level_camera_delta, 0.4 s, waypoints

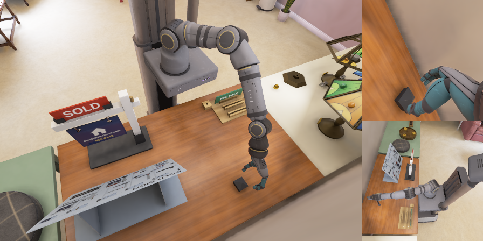R 285 722 211, -30 94 -16, 47 0 -89, 60, tips 12 3 105, 18 75 105, 4 75 105. Base. Camera 1515, 2 84 55, 100 -2 0

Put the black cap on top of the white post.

R479556494500499500495t500502500i500498500m500498499 B500500500
